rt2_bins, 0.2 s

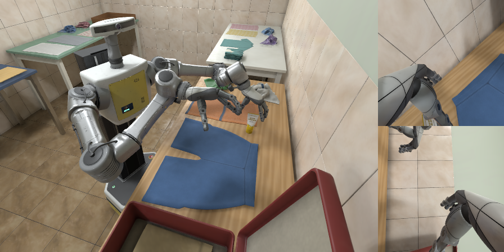R 681 -29 414, 81 -28 -51, 50 79 35, 104, tips 9 -10 133, 25 112 135, 6 113 135, -11 113 131. L 659 316 222, 0 0 -100, -98 -22 0, 104, tips 9 10 133, 25 -112 135, 6 -113 135, -11 -113 131. Base. Camera 935 -513 834, -49 59 -64, 77 63 0

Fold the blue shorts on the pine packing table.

0 97 174 69 121 174 167 0 128 128 128 128 128 128 128 128 128 128 128 128 128 128 128 128 128 128 0 128 128 128 128 128 128 128 128 128 128 128 128 128 128 128
